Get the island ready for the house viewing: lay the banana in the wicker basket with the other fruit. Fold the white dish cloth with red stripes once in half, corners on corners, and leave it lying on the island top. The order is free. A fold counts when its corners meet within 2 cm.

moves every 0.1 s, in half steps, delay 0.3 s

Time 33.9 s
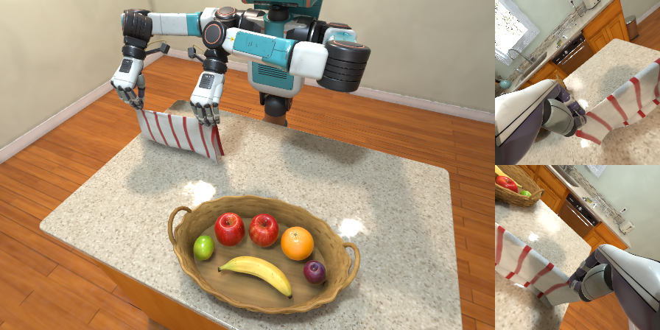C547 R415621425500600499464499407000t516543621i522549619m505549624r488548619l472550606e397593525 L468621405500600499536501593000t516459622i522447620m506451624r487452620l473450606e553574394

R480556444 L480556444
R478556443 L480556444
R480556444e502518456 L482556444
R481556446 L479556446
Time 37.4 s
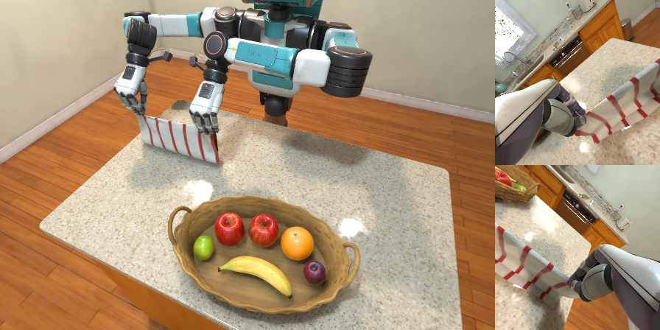C547 R416623427499600498460498408000t515543621i522549619m505549624r488548619l472550606e397595526 L468623404499600498540502591000t516459622i522447620m506451624r487452620l473450606e555576393

R502492504
R502496500
L502498498
hold
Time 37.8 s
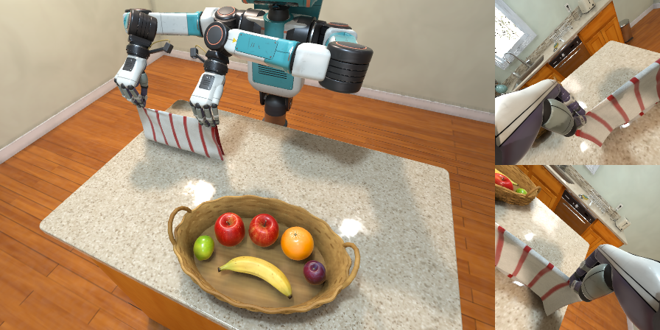C547 R417619430499600498460498408000t515543621i522549619m505549624r488548619l472550606e397593528 L469619406499600499541502591000t516459622i522447620m506451624r487452620l473450606e555573394

hold
hold
hold
hold
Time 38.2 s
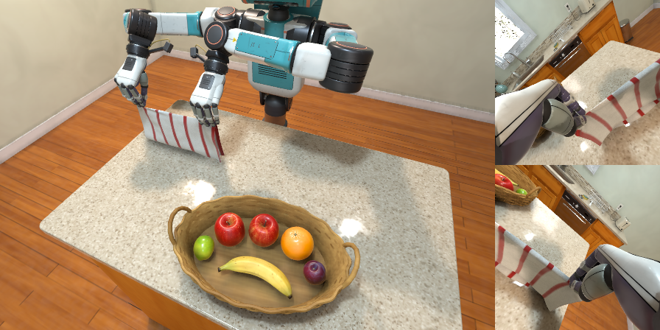C547 R417619430499600498460498408000t515543621i522549619m505549624r488548619l472550606e397593528 L469619406499600499541502591000t516459622i522447620m506451624r487452620l473450606e555573394

hold
hold
hold
hold
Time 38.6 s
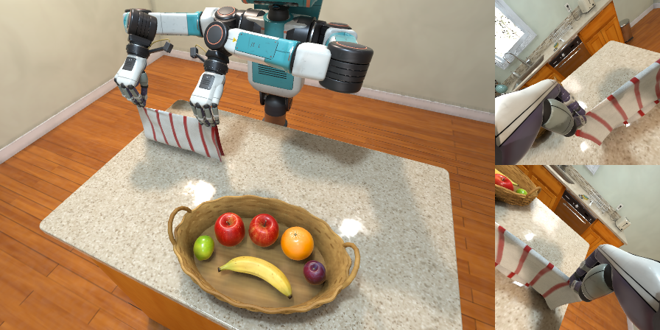C547 R417619430499600498460498408000t515543621i522549619m505549624r488548619l472550606e397593528 L469619406499600499541502591000t516459622i522447620m506451624r487452620l473450606e555573394

hold
hold
hold
hold
R498504496 L498506498
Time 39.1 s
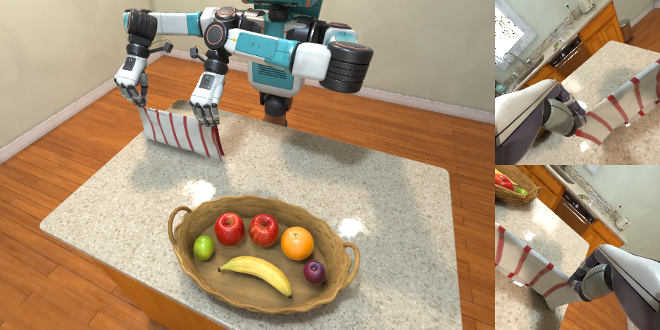C547 R417619430499600498460498408000t515543621i522549619m505549624r488548619l472550606e397593528 L469619406499600499541502591000t516459622i522447620m506451624r487452620l473450606e555573394

R497512492 L497512492
R493520485 L495520485
R490526479 L492526479e500510498
R487534471500502500500e498506482 L487534471
R484542462 L484542462
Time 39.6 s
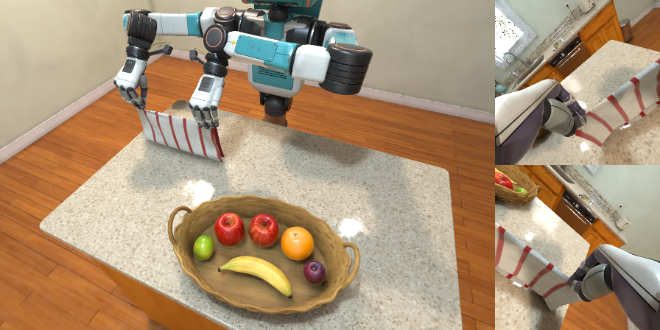C547 R417621428499600498460498408000t515543621i522549619m505549624r488548619l472550606e397593527 L468621405499600499540502591000t516459622i522447620m506451624r487452620l473450606e554574393

R480550456 L480550456
R479558452 L479556452
R477558449 L477558449
R477558449 L479558450
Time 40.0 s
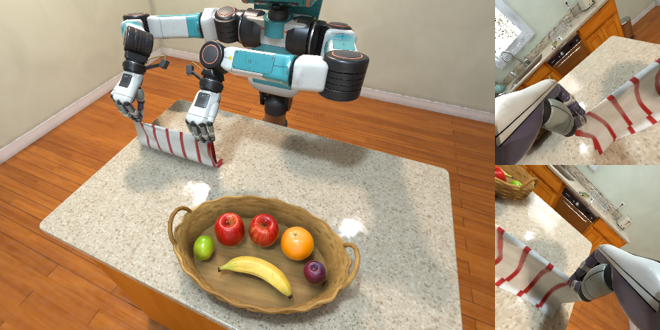C547 R413631420500600499459499409000t515543621i522549619m505549624r488548619l472550606e397597521 L465631396500600499541501591000t516459622i522447620m506451624r487452620l473450606e554580392

R479554452 L479554452
R482550458 L480550456e490524501
R484540464e503510472 L484540464
R487532471e505510474 L489530471
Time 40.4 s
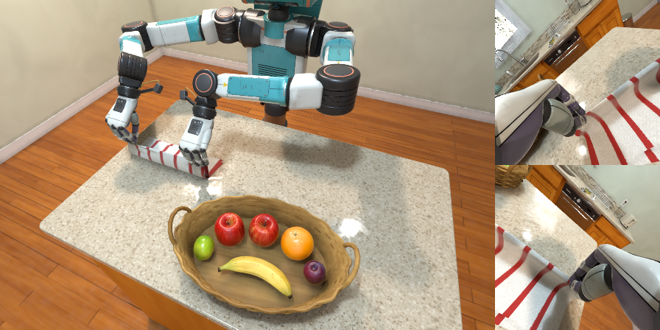C547 R408644408500600499459499409000t515543621i522549619m505549624r488548619l472550606e397602512 L460644385500600499540501591000t516459622i522447620m506451624r487452620l473450606e552588392

R490520479e504510482 L492522479
R495516489 L495518487
R497508494 L496508496
hold
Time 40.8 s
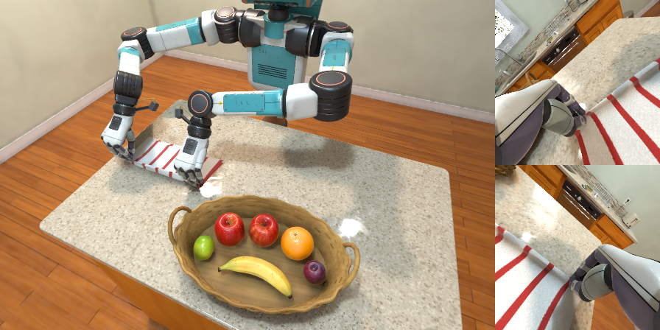C547 R405651401500600499459499409000t515543621i522549619m505549624r488548619l472550606e398605506 L457652378499600499541501591000t516459622i522447620m506451624r487452620l473450606e549591393

hold
hold
Rt504527484i498488494m500490494r500501501l500501500 Lt503471484i498514494m499509495r500498500l499499501
Rt502512493i499499499m499500497r500507501l498507501 Lt501487492i499504498m499500497r500492501l498492502
Rt500492500i499511503m500511500r500515501l499514502 Lt498506499i498492502m500487499r499486500l499487502
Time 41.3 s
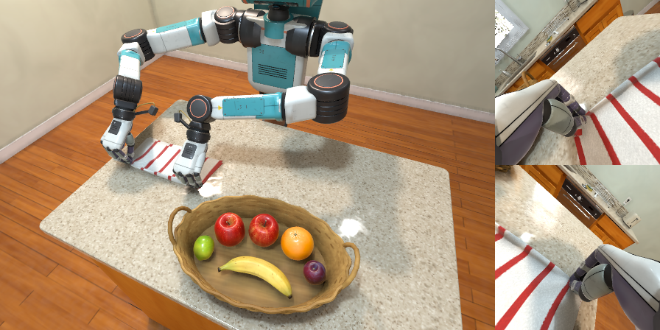C547 R404653401500600498459498409000t515543621i522549619m505549624r488548619l472550606e398605505 L456653377499600499541502591000t516459622i522447620m506451624r487452620l473450606e549592393

Rt500484501i499513503m501516500r499516500l501515501 Lt497513501i497487503m499483500r500485500l501487501
Rt500483502i500513503m501516501r500511499l502511500 Lt498515501i499487502m499483501l501492500
Rt500490501m500509500r500506499 Lt499509501i498492501m499492500r501494499l501494500
Rt500497500i500503500m500503500 Li499498500m500498500l501498500
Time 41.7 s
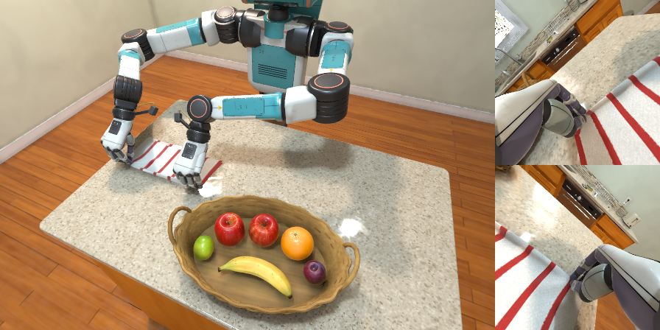C547 R404653401500600498459498409000t515544620i522554621m503552622r487555620l471557608e398605505 L456653377499600499541502591000t517458621i523445621m505448623r487445621l471443608e549592393

Rr500501500l500501500 Ll501498500
Rt500501500 Lt500499500m500501500l500498500
hold
hold
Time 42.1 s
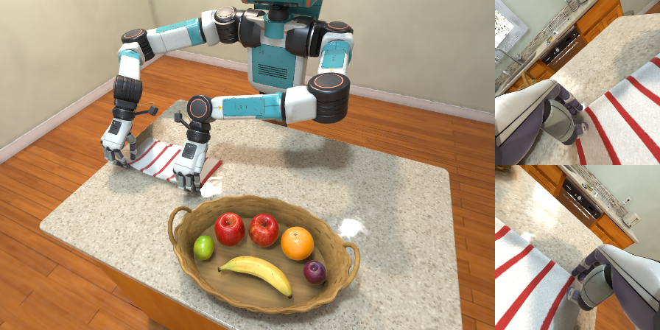C547 R404653401500600498459498409023t515528622i521566623m504567623r487567619l472568608e398605505 L456653377499600499541502591024t515472622i521433623m504433623r487434619l473433608e549592393

hold
R487500487t500496500i500504500m500504500r500504500l500504500 L498500478t500503500i500497500m500498500r500497500l500497500
R473502469t500492500i500508500m500507500r500507500l501506500 L496502457t500506500i500494500m500494500r500493500l500494500
R468502459t500490500i500510500m500510500r500510500l500509499 L493504449t500510500i500491500m500491500r500491500l500492499
R470494459t500489500i500511500m500511500r500511500l500511498 L491498451t500511500i500489500m500489500r500490500l500492499
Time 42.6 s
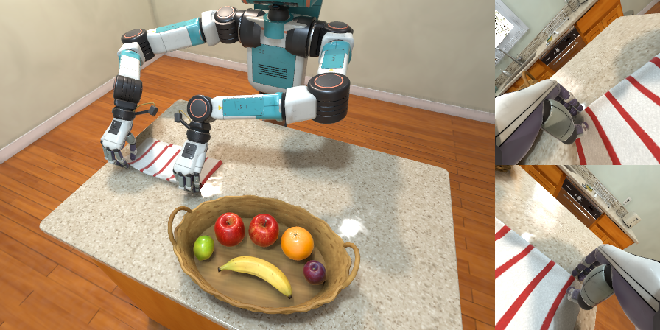C547 R404653401500600498459498409022t515529622i521566623m504567623r487567619l472568608e398605505 L456653377499600499541502591022t515471622i521434623m504434623r488434619l473431608e549592393

R479470472t500489500i500511500m500511500r500511500l499511498 L491472465t500511500i500489500m500489500r500489500l500492499
R489448487t500490500i500510500m500509500r500510500l500508498 L498446484t500511500i500489500m500489500r500489500l500492498
R499428510r500506500l500506498 L507428507l500492498e506456499
R507420529l500503499 L518418524
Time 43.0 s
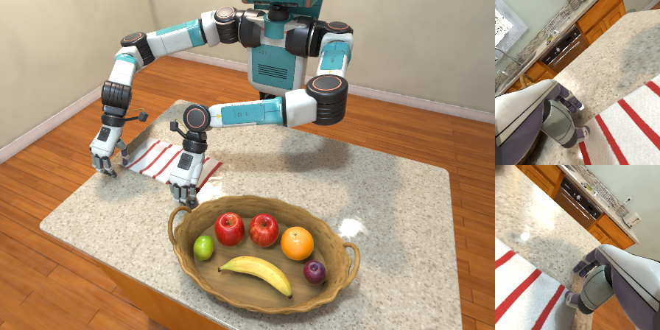C547 R398653393500600499459499409042t515519622i521576623m504577623r487577619l473578607e400606498 L455653367499600499541501591040t515480622i521425623m504425623r488424619l473423607e548594393

R510416539 L523416534l499497499
R514422540 L524422537
R513434535e494470523 L521434530
R509450529 L516450524
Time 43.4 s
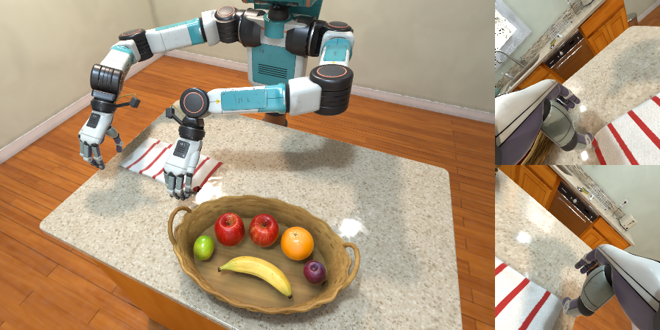C547 R397638394499600498459498409061t515510622i521586623m504586623r487586619l472587605e399601499 L456638367499600498541502591061t514490622i521414623m504414623r487414619l473414605e550586393

R504474517 L509474513
L504492504
R500500502 L500498502
hold
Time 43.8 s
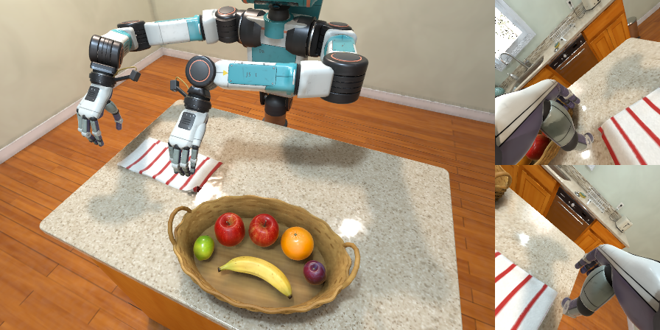C547 R399624402499600498459498409061t515509622i521586623m504586623r487586619l472587605e398596505 L460624374499600498541502591062t515491622i521414623m504414623r487413619l472413605e554578393

hold
hold
R500500500
hold
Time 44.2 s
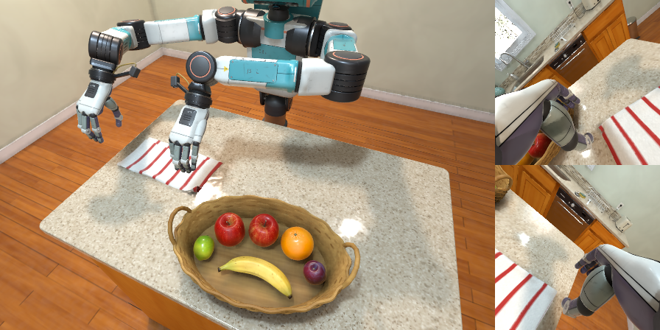C547 R399623402499600498459498409061t515509622i521586623m504586623r487586619l472587605e397595505 L461623374499600499541502591062t515491622i521414623m504414623r487413619l472413605e555578393

L500500502
hold
hold
hold
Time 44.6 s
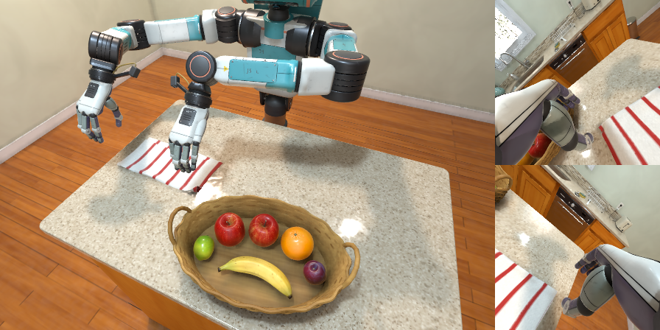C547 R399623402500600498459498409061t515509622i521586623m504586623r487586619l472587605e397595505 L460623374499600499541502591062t515491622i521414623m504414623r487413619l472413605e554578393

hold
hold
hold
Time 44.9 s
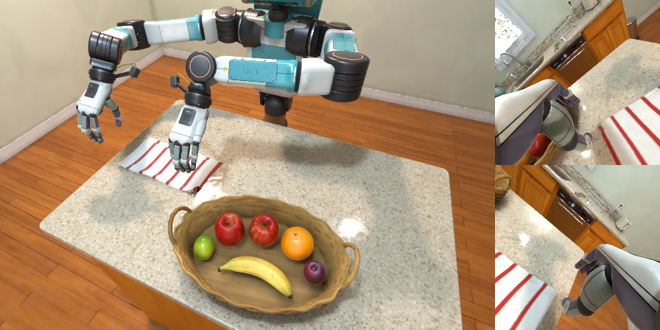C547 R399623402500600498459498409061t515509622i521586623m504586623r487586619l472587605e397595505 L460623375499600499541502591062t515491622i521414623m504414623r487413619l472413605e554578393

hold
hold
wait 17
R500498500
done
